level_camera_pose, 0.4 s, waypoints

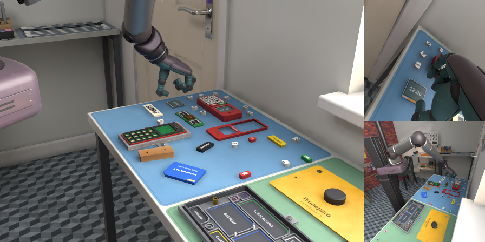R -19 422 1101, 0 100 0, 91 0 42, 27, tips 16 18 107, 16 76 107, 7 44 74, -10 41 66, -21 39 60. Base. Camera 450, 0 41 91, 100 0 0
R495605525500600500591500542027t500500500i500500500m500500500r500500500l500500500 B500500500

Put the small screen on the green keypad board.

R495613525500600500591500542027m500500499
